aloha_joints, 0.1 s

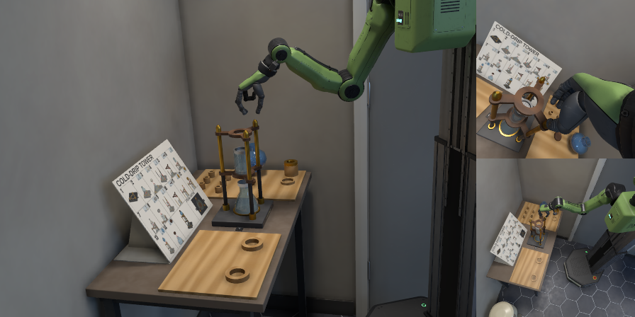R joints 16 17 112 -95 28, 530 -283 362, 0 0 -100, 88 -47 0, 30, tips 15 25 124, 24 70 125, 6 69 125, -10 40 66. Torso joints 901. Base. Camera 865 1397 780, -15 -93 -32, -98 19 -8
[0.278, 0.301, 1.952, -1.654, 0.487, 0.31, 0.015, 0.025, 0.124, 0.024, 0.070, 0.125, 0.006, 0.069, 0.125, -0.010, 0.040, 0.066, 0.901, 0.000, 0.000, 0.000]

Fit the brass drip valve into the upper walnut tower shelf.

[0.276, 0.304, 1.955, -1.657, 0.496, 0.31, 0.015, 0.024, 0.124, 0.024, 0.070, 0.125, 0.006, 0.069, 0.125, -0.010, 0.040, 0.066, 0.901, 0.004, 0.000, -0.110]
